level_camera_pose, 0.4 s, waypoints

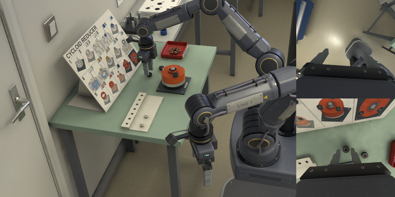R -103 1149 1711, 0 100 0, 44 0 90, 33. L 69 986 928, 0 100 0, -19 0 98, 110. Base. Camera 1186, -6 61 79, 100 9 0
R474787678500600500544500590033 L517746482500600500481500598110 B500500500

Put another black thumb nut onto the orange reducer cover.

R474791678500600500544500590033
